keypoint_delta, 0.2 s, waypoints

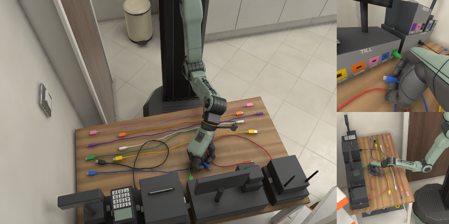R 136 1106 451, 19 91 -37, -77 -10 -64, 10, tips 22 36 128, 23 77 130, 8 53 90, -14 48 79. Base. Camera 1108, -1 84 55, 100 2 0

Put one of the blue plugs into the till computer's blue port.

R494504495517500515510504509t500500500i500500500m500500500r500500500 B500500500
